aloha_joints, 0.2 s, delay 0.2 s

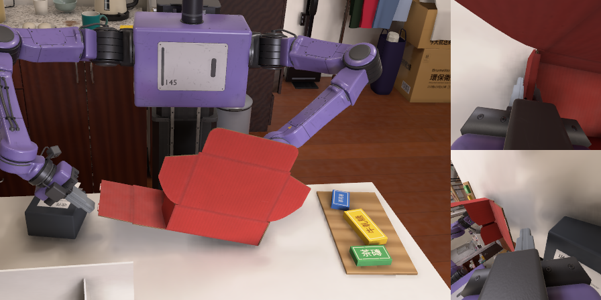R joints 117 65 38 94 -9 -68 11, 487 -271 94, -3 70 -71, 4 -71 -70, 0. L joints 108 48 45 118 -108 -42 100, 490 151 21, 38 -24 -89, 2 -96 27, 13. Torso joints 714. Base. Camera 1526 -122 873, -85 15 -51, 13 99 7
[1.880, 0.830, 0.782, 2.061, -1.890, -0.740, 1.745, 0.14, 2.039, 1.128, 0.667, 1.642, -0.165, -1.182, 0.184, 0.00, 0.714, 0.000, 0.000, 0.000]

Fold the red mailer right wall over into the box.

[1.849, 0.828, 0.788, 2.053, -1.955, -0.736, 1.795, 0.04, 2.032, 1.093, 0.672, 1.672, -0.173, -1.124, 0.194, 0.00, 0.713, 0.000, 0.000, 0.000]
